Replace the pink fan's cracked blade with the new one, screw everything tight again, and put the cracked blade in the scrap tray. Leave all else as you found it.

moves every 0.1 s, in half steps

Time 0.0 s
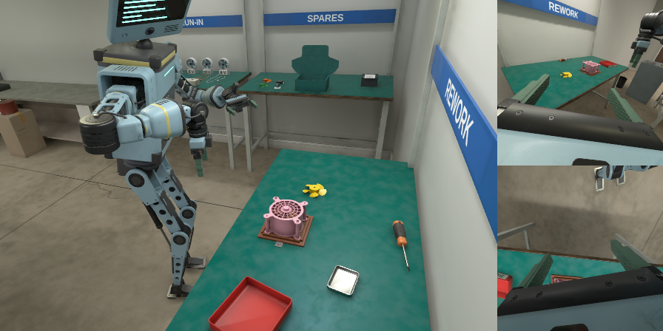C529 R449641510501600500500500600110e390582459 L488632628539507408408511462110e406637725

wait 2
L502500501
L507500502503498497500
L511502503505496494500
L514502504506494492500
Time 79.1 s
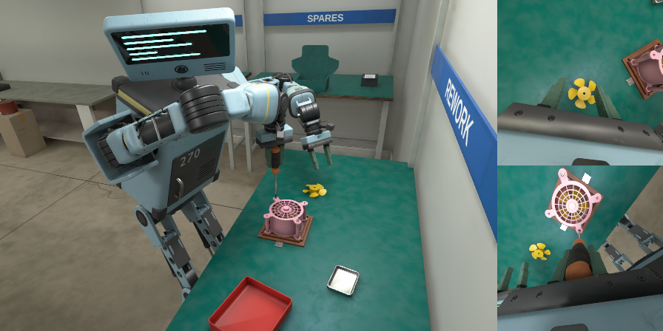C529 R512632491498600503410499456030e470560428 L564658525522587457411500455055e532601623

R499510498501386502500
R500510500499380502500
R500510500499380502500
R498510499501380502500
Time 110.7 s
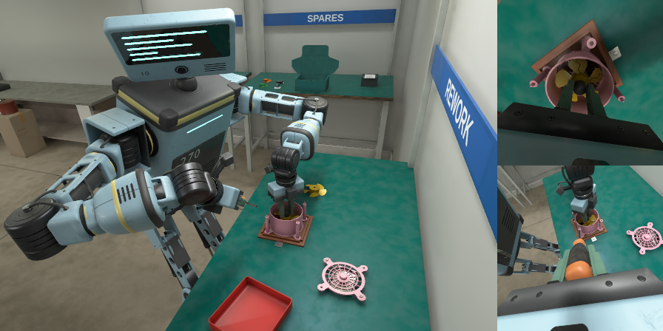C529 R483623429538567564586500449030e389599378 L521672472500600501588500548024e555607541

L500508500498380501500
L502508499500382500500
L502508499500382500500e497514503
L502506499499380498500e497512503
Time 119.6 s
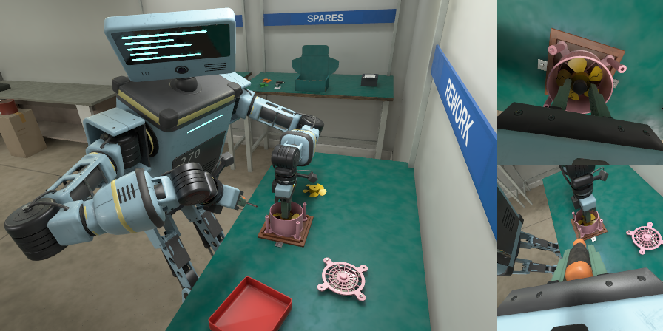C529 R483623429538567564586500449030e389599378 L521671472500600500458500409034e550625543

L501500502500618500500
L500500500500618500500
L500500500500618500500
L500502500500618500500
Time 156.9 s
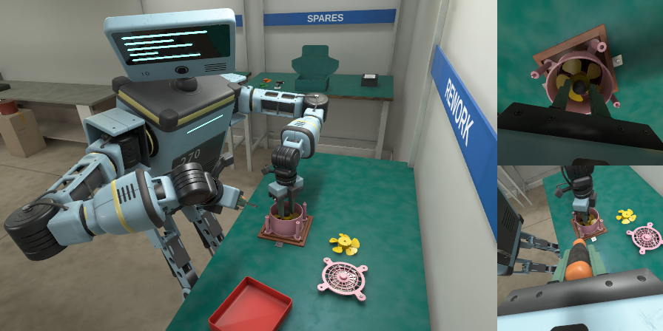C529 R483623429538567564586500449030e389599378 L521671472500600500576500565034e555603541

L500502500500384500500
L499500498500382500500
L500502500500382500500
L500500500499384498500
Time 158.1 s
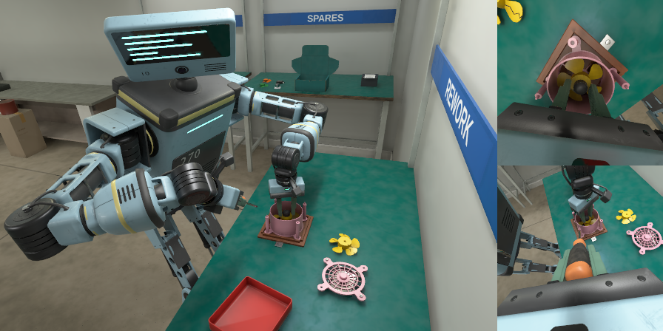C529 R483623429538567564586500449030e389599378 L521671472500600500401500484034e554612542

L498500501500382500500
L500500500500382500500
L500500500500382500500e497514503
L500500500500384500500
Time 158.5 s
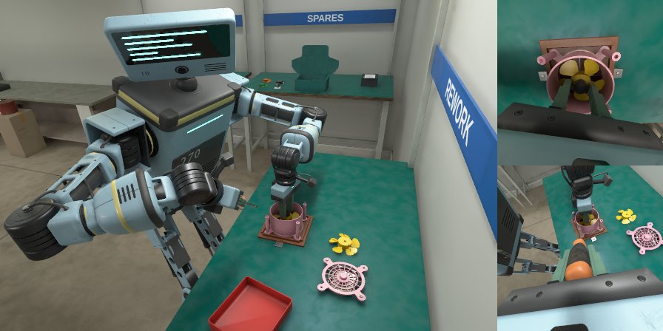C529 R483623429538567564586500449030e389599378 L521671472500600500449500414034e553616542

L500500500498384501500
L500502500500384500500
L500500500500390500466
L500500500500430500500
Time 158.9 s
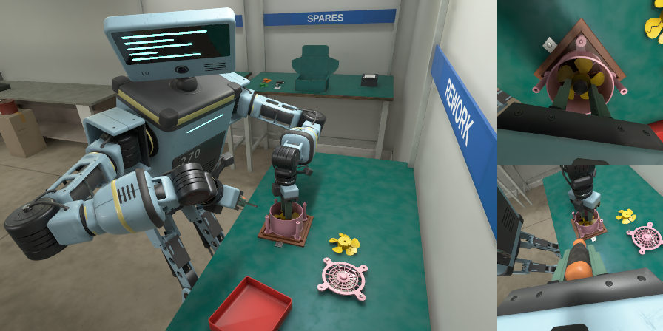C529 R483623429538567564586500449030e389599378 L521671472500600500530500405030e552620543

hold
hold
L500502500500508500500
L500504500500548500500
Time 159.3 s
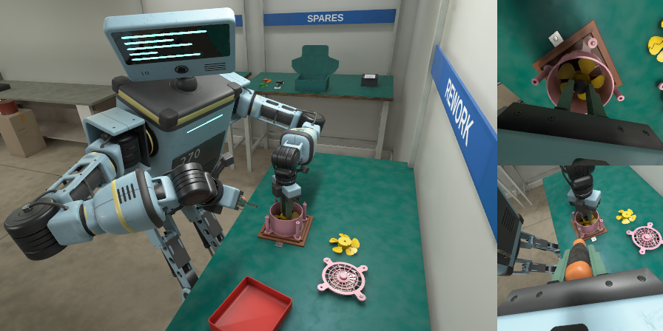C529 R483623429538567564586500449030e389598378 L521671472500600500539500408024e552621543

L500508500500592500500e505480496
L500508500500614500500
L500508500500618500500
L500508500500618500500
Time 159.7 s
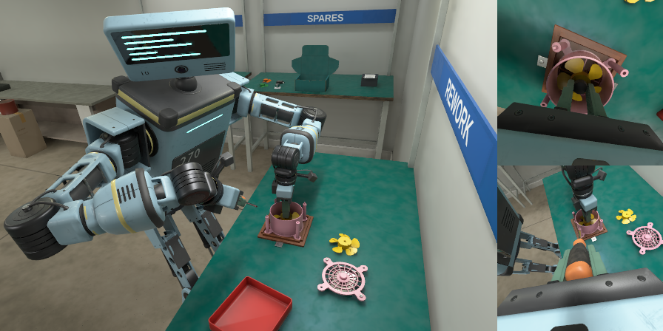C529 R483623429538567564586500449030e389598378 L521671472500600500466500406024e553616542

L500510500500620500500
L500510500500620500500
L500510500500620500500e503480497
L500510500500618500500
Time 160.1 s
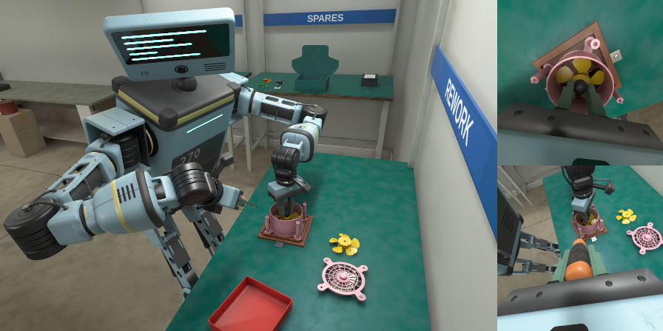C529 R483623429538567564586500449030e389598378 L521672472500600500406500465024e554612542

L500510500500618500500
L500510500500620500500
L501510502500620500500
L501510502502618499500
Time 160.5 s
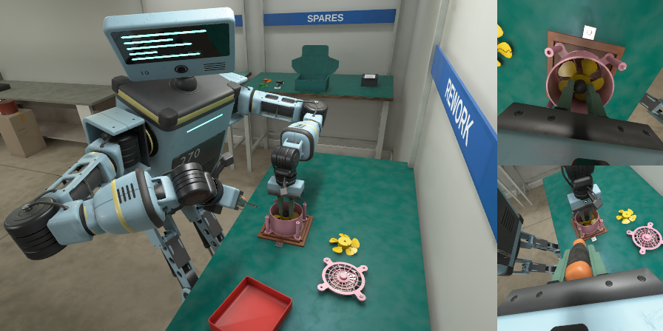C529 R483623429538567564586500449030e389598378 L521672472500600499413500549024e554609541

L501510502502618499500
L501510502502620499500e503484495
L501510502502620501500e503484495
L501510502502618501500e501488496
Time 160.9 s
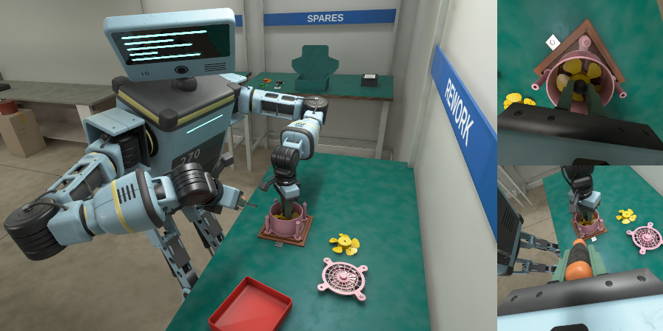C529 R483623429538567564586500449030e389599378 L521672472500600500481500598024e555606541

L501510502502618499500
L501510502500620500500
L501510502500620500500
L501510502502618499500
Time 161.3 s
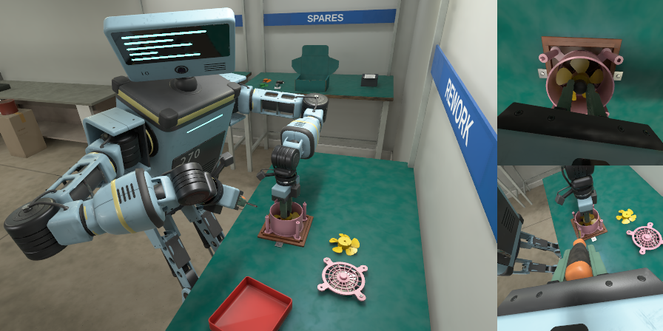C529 R483623429538567564586500449030e389599378 L521672472500600499562501578024e555603540

L501510502502618499500
L501510502502618499500
L501510502502612499500e498490494
L501508502502572499500e499490496
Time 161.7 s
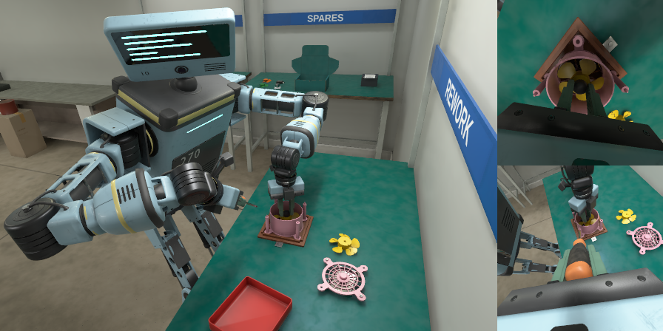C529 R483623429538567564586500449030e389598378 L521672472500600500600500505024e555601540

Le499498498
hold
L501508502500502500500
hold
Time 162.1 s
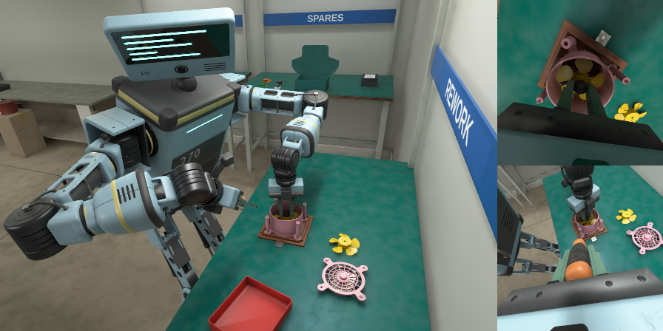C529 R483623429538567564586500449030e389598378 L521672472500600500600499494024e555600539

hold
L501504502
L501500502501492502510
L501500502501452502500
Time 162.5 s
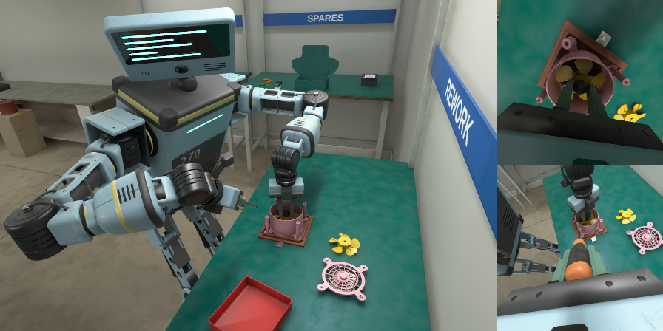C529 R483623429538567564586500449030e389598378 L521672472500600500600500500033e555600540

L500498500500408500500
L500500500500388500500
L500500500500384500500e500506500
L500500500500382500500
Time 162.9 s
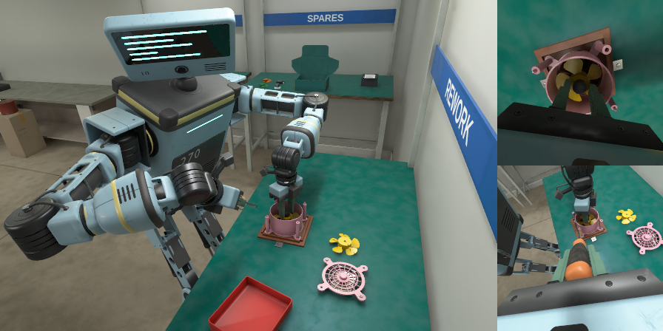C529 R483623429538567564586500449030e389599378 L521672472500600500568500573034e555602540

L500500500500382500500
L500500500500384500500
L500502500500382500500
L499500498500382500500e498508501
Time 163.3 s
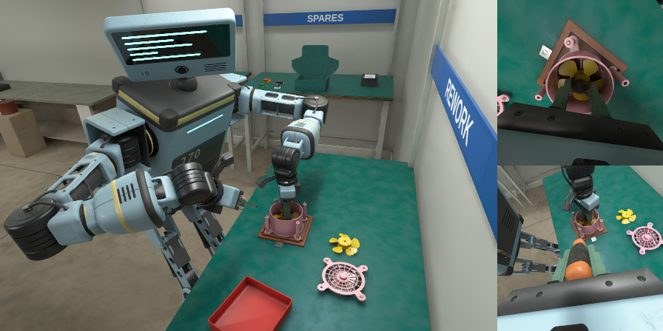C529 R483623429538567564586500449030e389599378 L521672472500600500489500599034e555605541

L500500500500382500500
L500500500499384498500
L500502500499384498500
L500500500500382500500
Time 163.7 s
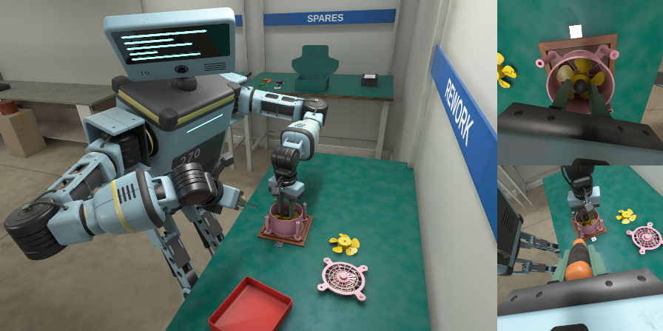C529 R483623429538567564586500449030e389598378 L521672472500600500417500556034e554608541

L500500500500382500500e499512502
L500500500498382501500
L498502501498384501500
L500502500500382500500
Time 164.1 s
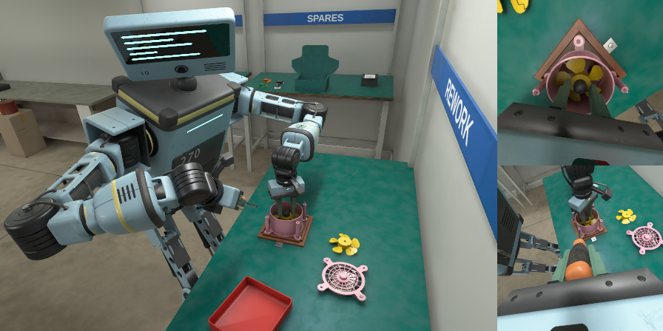C529 R483623429538567564586500449030e389598378 L521672472500600500404500473034e554611542

L500500500500382500500e498512499
L500500500500384500500
L500500500499384498500
L500500500500382500500
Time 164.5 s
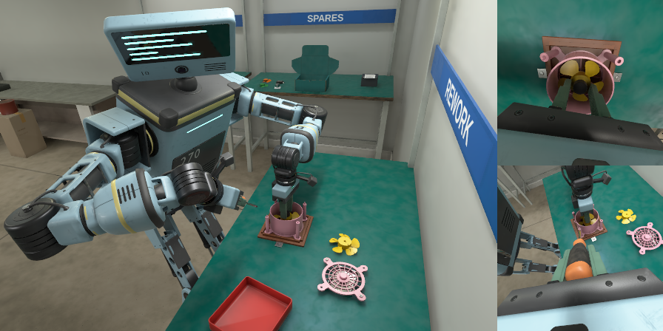C529 R483623429538567564586500449030e389599378 L521672472500600500458500409034e554614542

L500500500500382500500
L500500500500382500500e496514501
L500500500500392500466
L500500500500432500500
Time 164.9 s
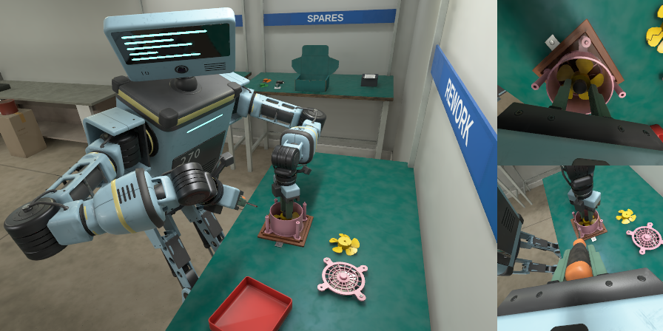C529 R483623429538567564586500449030e389598378 L521672472500600500536500407027e553618543

L498502501500474500500
L500500500
L500500500500508500500
L500504500500546500500
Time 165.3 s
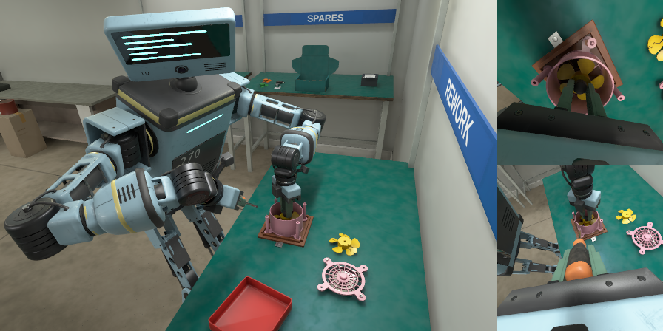C529 R483623429538567564586500449030e389598378 L521672472500600500536500407023e552619543

L500508500500586500500
L500508500502606499500
L500508500502612499500
L500508500500612500500
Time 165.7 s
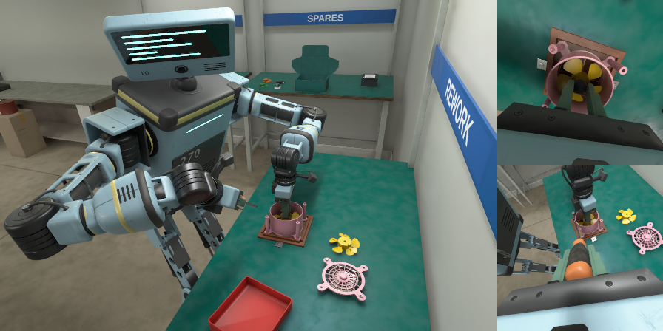C529 R483623429538567564586500449030e389598378 L521672472500600500461500408023e553616542

L501508502501612502500e506480498
L501508502500612500500
L501508502502612499500
L501508502502612499500
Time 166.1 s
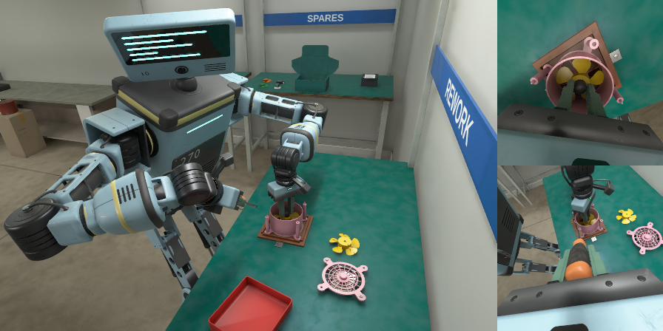C529 R483623429538567564586500449030e389599378 L521672472500600500406500466023e554612542

L501508502502612499500
L501508502500612500500
L501508502502612499500e501484498
L501508502502612499500e501482496
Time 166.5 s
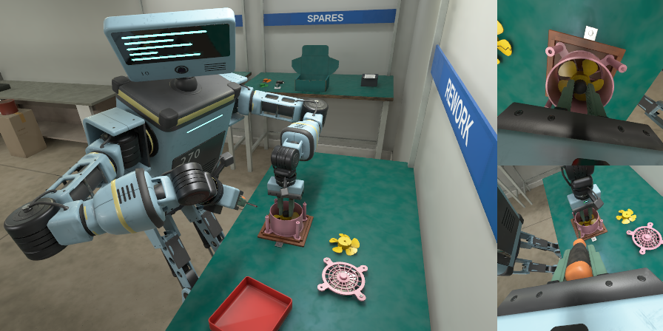C529 R483623429538567564586500449030e389599378 L521672472500600500411501545023e554609541

L501508502502612499500
L502508501502612499500
L502508501502612499500
L502508501501612502500
